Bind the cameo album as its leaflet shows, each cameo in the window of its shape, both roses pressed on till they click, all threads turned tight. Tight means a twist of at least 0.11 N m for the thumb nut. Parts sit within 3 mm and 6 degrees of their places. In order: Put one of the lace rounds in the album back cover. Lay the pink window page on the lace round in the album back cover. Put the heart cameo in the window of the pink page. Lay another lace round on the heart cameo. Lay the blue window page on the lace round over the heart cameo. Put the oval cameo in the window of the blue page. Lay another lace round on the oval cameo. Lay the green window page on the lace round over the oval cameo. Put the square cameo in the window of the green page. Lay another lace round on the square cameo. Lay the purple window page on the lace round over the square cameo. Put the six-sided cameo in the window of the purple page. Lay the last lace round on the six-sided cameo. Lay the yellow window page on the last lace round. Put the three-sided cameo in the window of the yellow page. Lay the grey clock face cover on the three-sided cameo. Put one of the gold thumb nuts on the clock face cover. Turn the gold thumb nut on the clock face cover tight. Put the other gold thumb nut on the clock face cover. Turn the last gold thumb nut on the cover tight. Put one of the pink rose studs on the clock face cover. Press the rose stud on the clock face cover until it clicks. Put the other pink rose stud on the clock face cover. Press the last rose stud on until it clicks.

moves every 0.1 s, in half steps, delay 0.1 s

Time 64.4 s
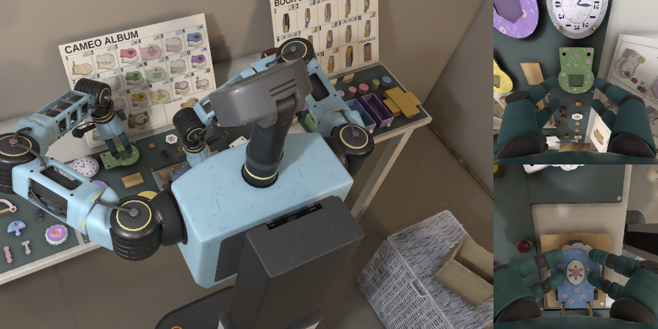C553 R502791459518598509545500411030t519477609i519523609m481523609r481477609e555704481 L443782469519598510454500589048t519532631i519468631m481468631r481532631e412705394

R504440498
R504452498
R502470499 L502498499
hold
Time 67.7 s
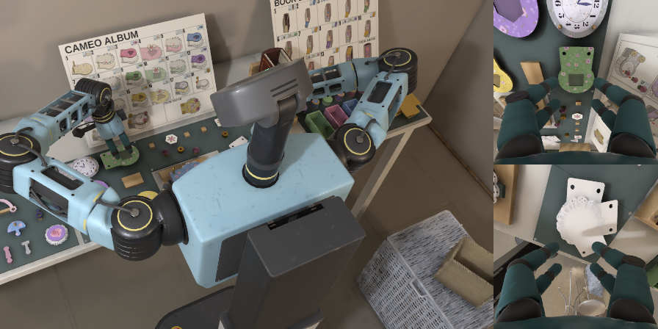C553 R545780472504600497553500585046t519469631i519531631m481531631r481469631e614699474 L444782469519598510454500589048t519532631i519468631m481468631r481532631e412705394

R543498523497430490500
R528498515498454492500
hold
hold
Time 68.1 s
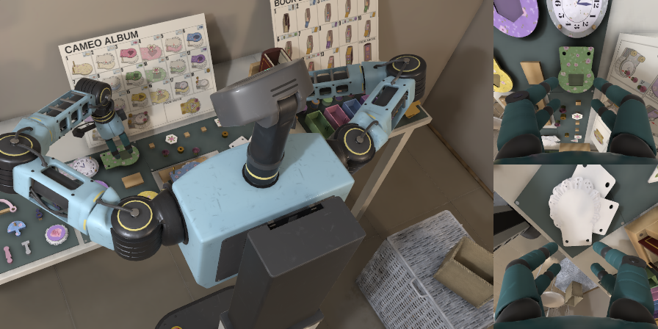C553 R552780477509600498517500598048t519468631i519532631m481532631r481468631e619700471 L444782469519598510454500589048t519532631i519468631m481468631r481532631e412705394

hold
hold
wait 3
R500510500 L501510497
R500524500500498500500 L501522497
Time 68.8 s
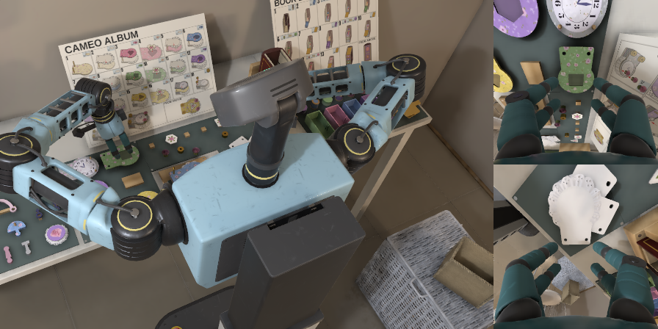C553 R553780477510599498515500599048t519468631i519532631m481532631r481468631e619700471 L444782469519598510454500589048t519532631i519468631m481468631r481532631e412705394

R500540500e493522508 L502538499
R500548500 L500548500
R499546498 L502548499
R499536498 L501538497
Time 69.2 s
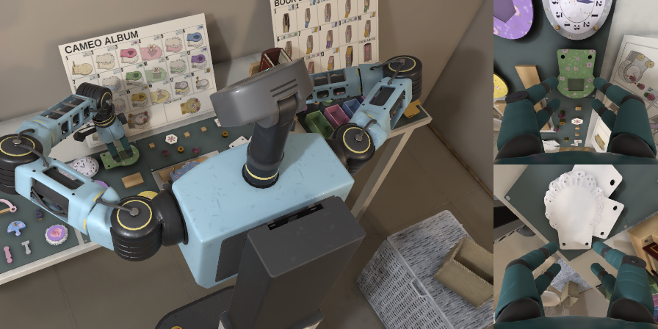C553 R553786477511599498515500599048t519468631i519532631m481532631r481468631e618703472 L444787469519598509454500589048t519532631i519468631m481468631r481532631e413708395

R501522497 L501522497
hold
hold
hold
